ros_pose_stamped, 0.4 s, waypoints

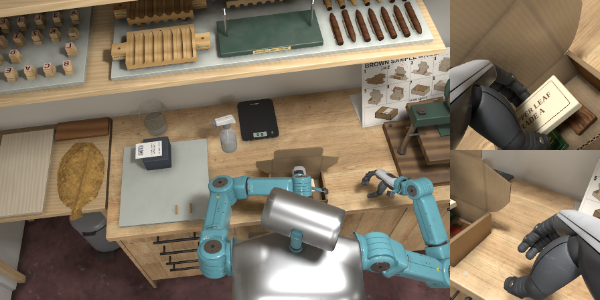R 374 -321 132, -7 50 -87, 99 14 0, 40, tips 15 20 124, 21 74 126, 4 75 125. L 413 -66 116, 0 0 -100, -100 -3 0, 50, tips 15 -10 124, 21 -75 125, 4 -75 125. Base. Camera -391 107 1676, 53 6 -84, -1 -100 -8
right_pose: {position: {x: 0.3744, y: -0.3206, z: 0.1316}, orientation: {x: -0.633, y: -0.729, z: -0.170, w: 0.196}}
right_gripper: {position: 0.0399}
right_thumb: {thumb_x: 0.0149, thumb_y: 0.0195, thumb_z: 0.1243}
right_index: {index_x: 0.0211, index_y: 0.0743, index_z: 0.1255}
right_middle: {middle_x: 0.0039, middle_y: 0.0745, middle_z: 0.1254}
left_pose: {position: {x: 0.4129, y: -0.0657, z: 0.1161}, orientation: {x: 0.717, y: -0.697, z: 0.003, w: 0.000}}
left_gripper: {position: 0.0500}
left_thumb: {thumb_x: 0.0152, thumb_y: -0.0100, thumb_z: 0.1242}
left_index: {index_x: 0.0211, index_y: -0.0750, index_z: 0.1254}
left_middle: {middle_x: 0.0037, middle_y: -0.0750, middle_z: 0.1253}
base: {forward: 0.0000, left: 0.0000, turn_left: 0.000}

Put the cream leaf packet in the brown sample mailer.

right_pose: {position: {x: 0.3746, y: -0.3206, z: 0.1317}, orientation: {x: -0.633, y: -0.729, z: -0.170, w: 0.196}}
right_gripper: {position: 0.0400}
right_thumb: {thumb_x: 0.0149, thumb_y: 0.0192, thumb_z: 0.1240}
left_pose: {position: {x: 0.4168, y: -0.0656, z: 0.0597}, orientation: {x: 0.720, y: -0.694, z: 0.002, w: 0.000}}
left_gripper: {position: 0.0351}
left_thumb: {thumb_x: 0.0159, thumb_y: -0.0208, thumb_z: 0.1237}
left_index: {index_x: 0.0209, index_y: -0.0680, index_z: 0.1243}
left_middle: {middle_x: 0.0038, middle_y: -0.0701, middle_z: 0.1242}
base: {forward: 0.0000, left: -0.0001, turn_left: 0.000}
